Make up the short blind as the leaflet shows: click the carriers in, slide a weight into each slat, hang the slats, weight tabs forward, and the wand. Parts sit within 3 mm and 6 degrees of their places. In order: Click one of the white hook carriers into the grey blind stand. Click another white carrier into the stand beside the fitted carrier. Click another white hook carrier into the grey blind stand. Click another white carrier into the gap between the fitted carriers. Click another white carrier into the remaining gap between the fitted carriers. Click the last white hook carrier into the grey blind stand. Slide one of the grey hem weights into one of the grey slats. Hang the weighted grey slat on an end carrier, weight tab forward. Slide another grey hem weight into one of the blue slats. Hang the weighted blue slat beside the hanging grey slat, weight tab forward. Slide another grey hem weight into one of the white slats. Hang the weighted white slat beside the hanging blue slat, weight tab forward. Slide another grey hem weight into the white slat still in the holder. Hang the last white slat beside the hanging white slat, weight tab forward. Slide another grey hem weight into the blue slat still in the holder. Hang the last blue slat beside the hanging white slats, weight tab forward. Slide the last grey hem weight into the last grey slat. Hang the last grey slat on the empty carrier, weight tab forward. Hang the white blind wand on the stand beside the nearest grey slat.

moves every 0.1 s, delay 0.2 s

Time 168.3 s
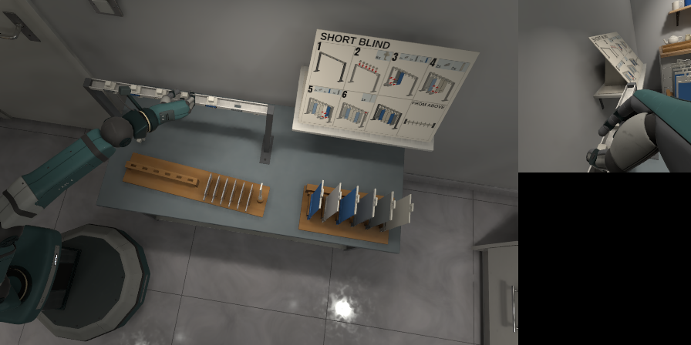C575 R448734370510556582599500488012t515528624i515566625m506544574e348717271

R500511500
R499510499
R500506499
hold
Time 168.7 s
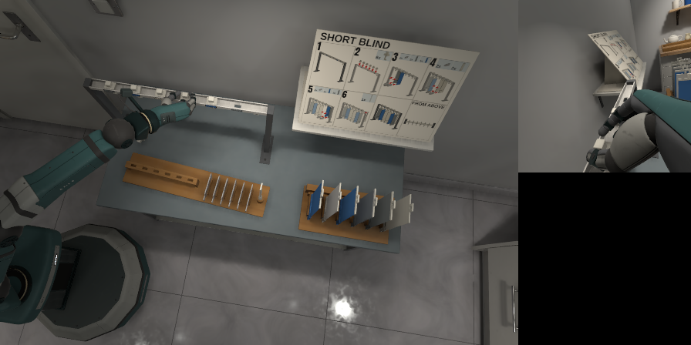C575 R448738370510556583599499488012t515528624i515566625m506544574e347717270

R500500500
Rt500504500i500496500
hold
Ri500496500
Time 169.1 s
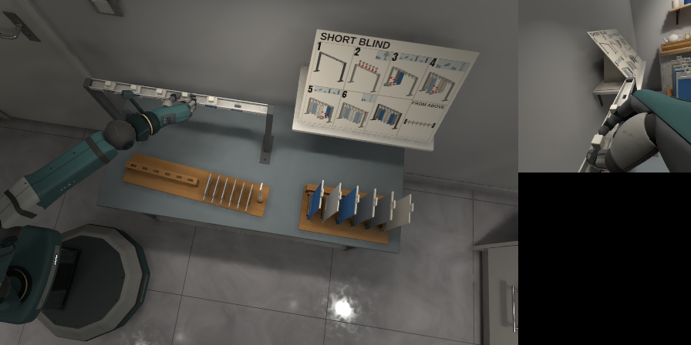C575 R448739370510556583599500488011t515528624i515565625m506544574e347717270

Rt500503500i500496500
Rt500503500i500501500
Ri500501500
Rt500500499i500497499
Rt500504499i501492498m500500498
